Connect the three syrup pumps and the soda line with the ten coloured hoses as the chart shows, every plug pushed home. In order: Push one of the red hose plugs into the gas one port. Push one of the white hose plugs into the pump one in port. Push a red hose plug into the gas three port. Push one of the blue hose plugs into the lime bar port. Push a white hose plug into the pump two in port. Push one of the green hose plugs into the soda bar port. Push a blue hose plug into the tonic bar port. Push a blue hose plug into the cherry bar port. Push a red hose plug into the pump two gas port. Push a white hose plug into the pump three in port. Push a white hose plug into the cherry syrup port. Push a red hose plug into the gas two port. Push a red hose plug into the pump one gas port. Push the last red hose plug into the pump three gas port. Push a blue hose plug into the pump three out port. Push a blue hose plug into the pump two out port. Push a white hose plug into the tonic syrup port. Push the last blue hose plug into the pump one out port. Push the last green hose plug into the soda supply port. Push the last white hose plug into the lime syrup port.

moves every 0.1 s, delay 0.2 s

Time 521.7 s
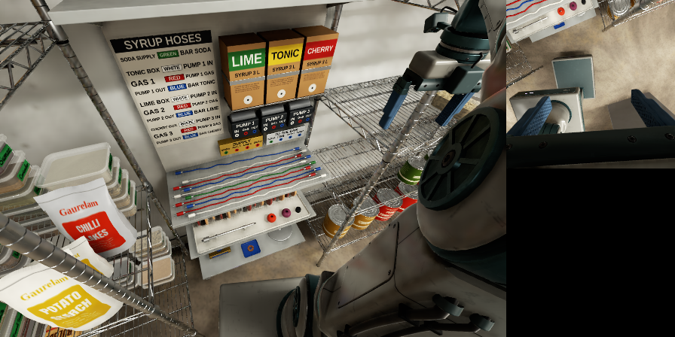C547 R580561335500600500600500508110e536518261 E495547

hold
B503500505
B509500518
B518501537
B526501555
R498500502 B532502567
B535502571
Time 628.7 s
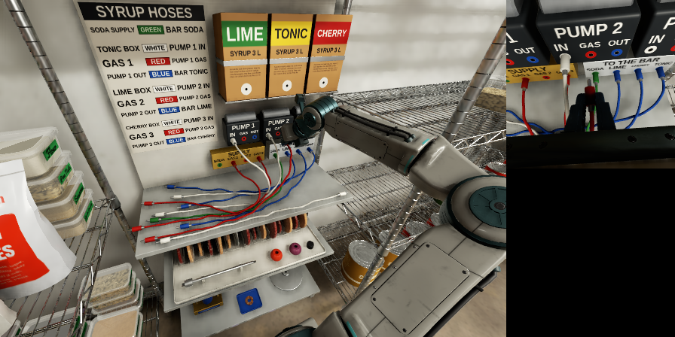C534 R529587417477570567594500533013e586556302 E477534

R496499526
R495498520500500500500
R495498514
R496500512
R497500510
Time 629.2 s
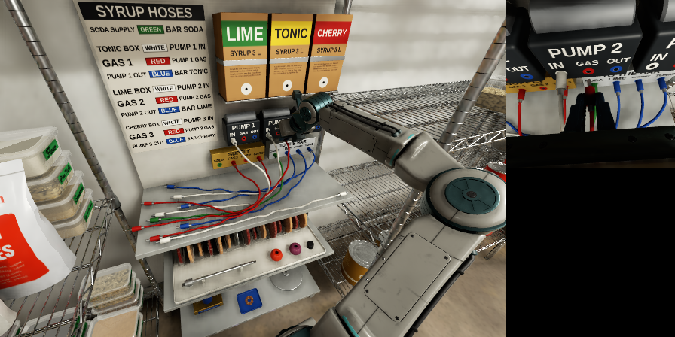C534 R527586425476571567594500534013e583558310 E477534

R497500509
R496500510
R496500511
R496500511
R497500511
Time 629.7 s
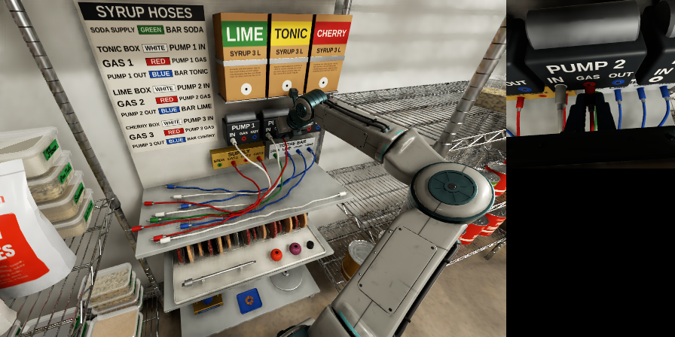C534 R526586430476571566594500534013e580559315 E477534

R497500511
R497500512
hold
hold
R497501511
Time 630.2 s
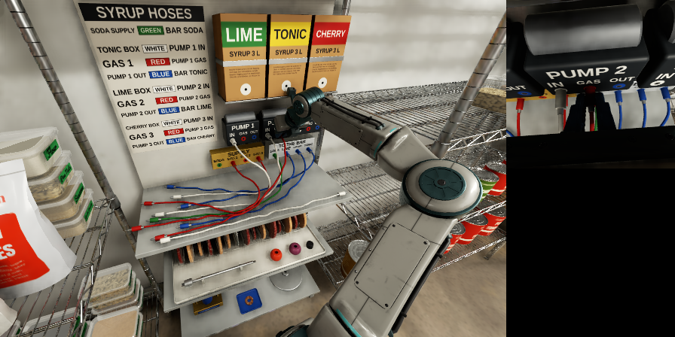C534 R525586432477573565594500534013e579559318 E477534

hold
R497501511
R499501508
R501500501
R503500498
R502500498
hold
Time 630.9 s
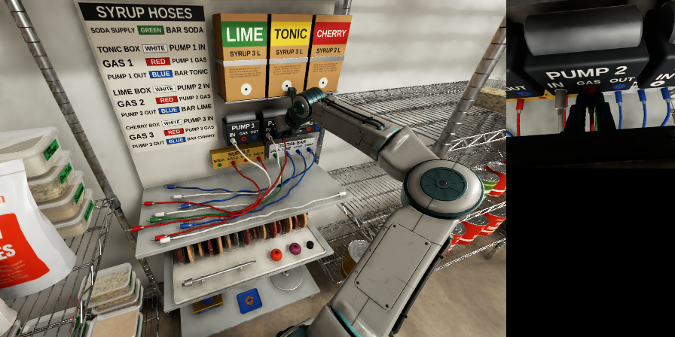C534 R525586432477572565594500534013e579559317 E477534

R502500499
hold
R502500499500500500515
R502500499500501500511
R501500500
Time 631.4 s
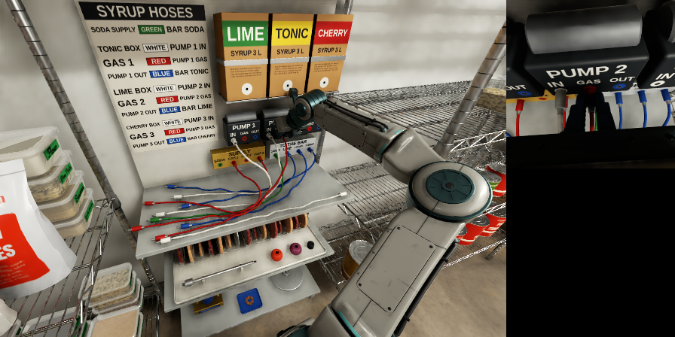C534 R526586431476571567594500534013e580559315 E477534

R499500501
R498500501
R498500500500499500500
hold
hold
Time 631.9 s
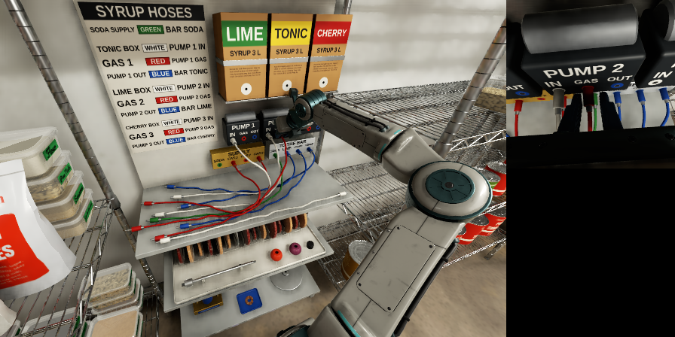C534 R526587431477570567594500533024e580559315 E477534

hold
hold
R504490491
R509481480500502500500e506493482
R517477470500507500500
R523484468499512500494
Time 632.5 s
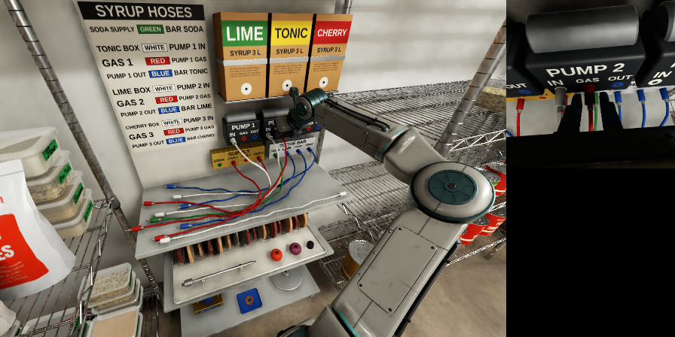C534 R526584429476570567594500534024e581558314 E477534

R526493471499517500500
R527500476500520500500
R527505480500521500500
R527506480500521500500e484479471
R527508482500520500500
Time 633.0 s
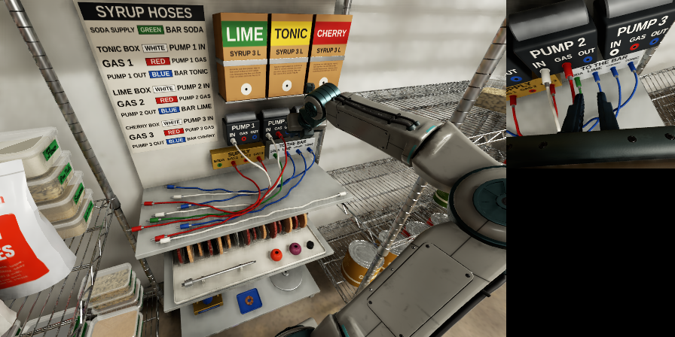C534 R537579416491571570599500512018e580548296 E477534

R525510483500520500500
R525513486500521500500
R524515487500521500500
R524517489500521500500
R523519490499521500500e475487501
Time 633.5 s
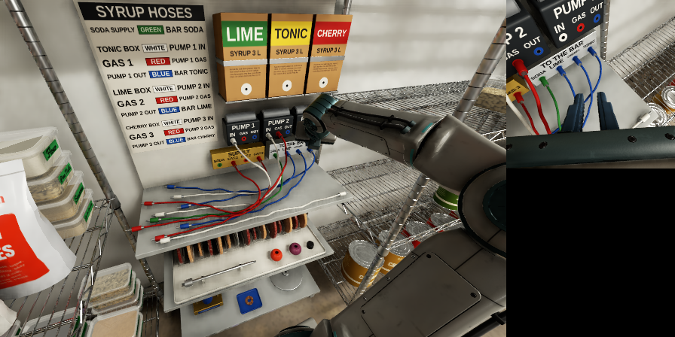C534 R551584407519570568596500473018e570538284 E477534

R521520491499521500500e476489506
R521521492500521500500e478491510
R522521492500521500500e481494512
R522521492500521500500e487498515
R522521492500521500500
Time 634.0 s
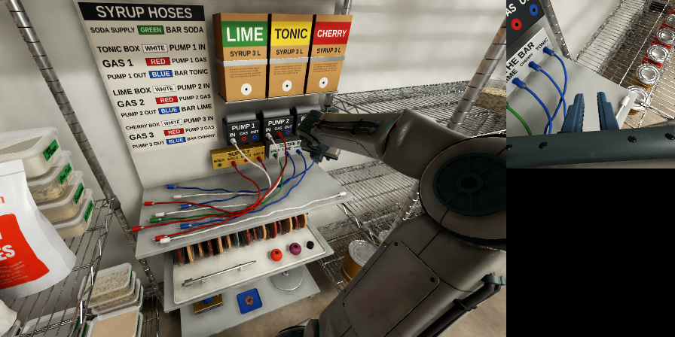C534 R563594402542571557580500440018e558532284 E477534

R522522492500521500500
R522523494500521500500
R522524496500521500500
R519523498500518500500
R516522499500516500500
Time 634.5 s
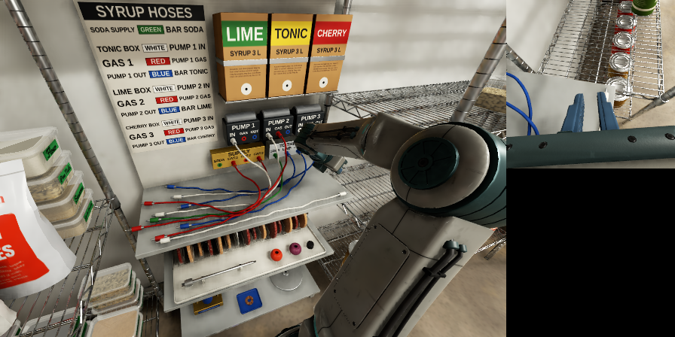C534 R574605398560571538554500416018e555533294 E477534

R512517501500512500500
R508513502500508500500
R505506501
R502502500500501500500
hold
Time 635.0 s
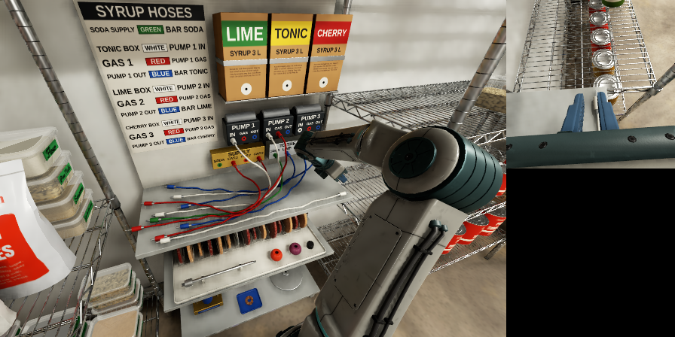C534 R580614398567571524534500406018e560539304 E477534

hold
R502511498500501500500
R504522496500503500500
R505532496500503500500
R505532497500503500500
R503528497
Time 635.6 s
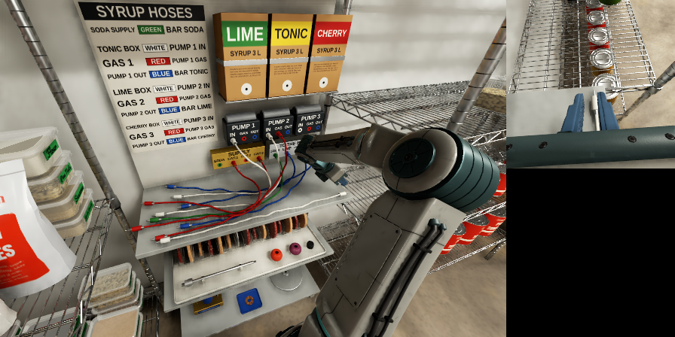C534 R581619397567571522532500405018e562540306 E477534

R502521499
R500512500
R499508500
hold
hold
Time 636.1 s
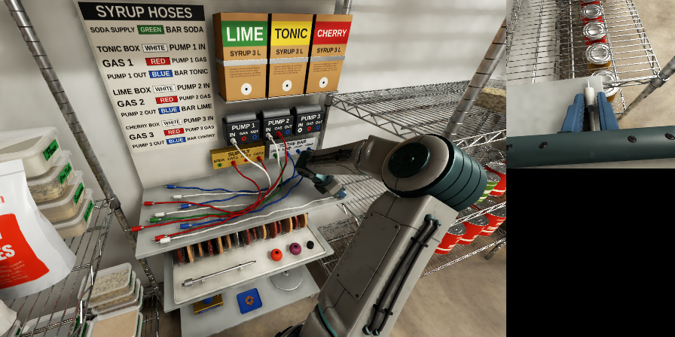C534 R583631396568571521529500404018e565545311 E477534

hold
R500501500500500500482
hold
hold
hold
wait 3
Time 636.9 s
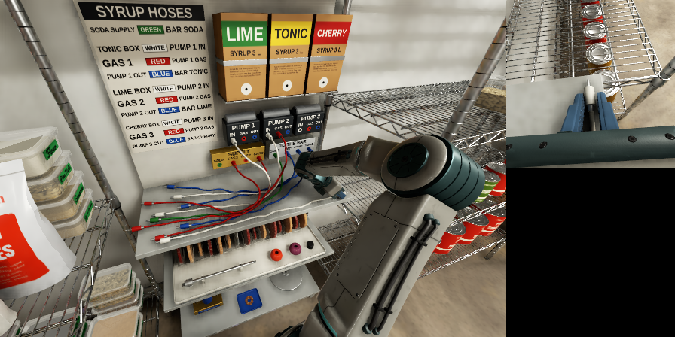C534 R582631397568570521530500404013e566545312 E477534

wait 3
R499488503
R496474507500499501500
R490459515500495500500
R484453522500490500500e486488492
R478452528500486500500
R476453530500484500500
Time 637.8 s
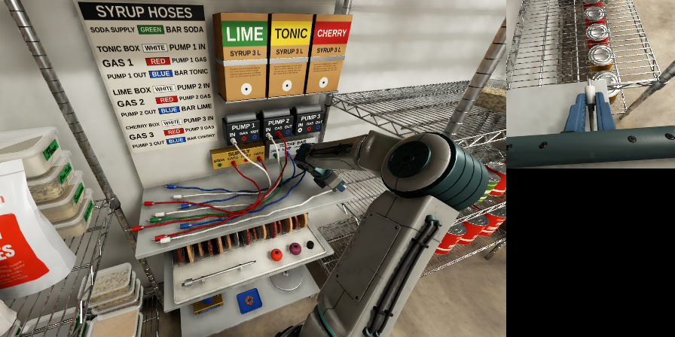C534 R581623399567571522532500405013e564543310 E477534

R477459529500482500500
R479465525500480500500
R482473519501479499500
R485480515501480499500
R488486511500480500500
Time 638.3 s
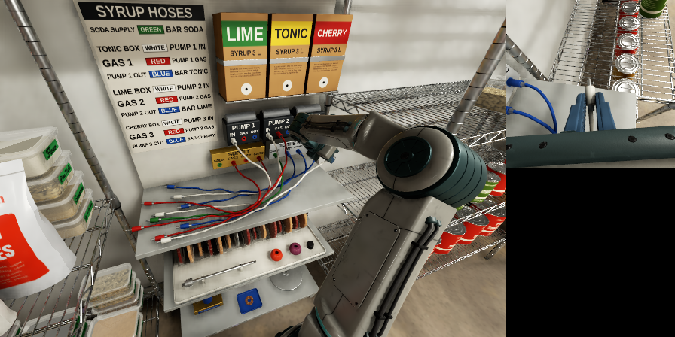C534 R570601413558571540557499418013e560540307 E477534

R490491508500480500500
R492493506500480500500
R492495505500480500500
R492495505500480500500
R492495505500479500500
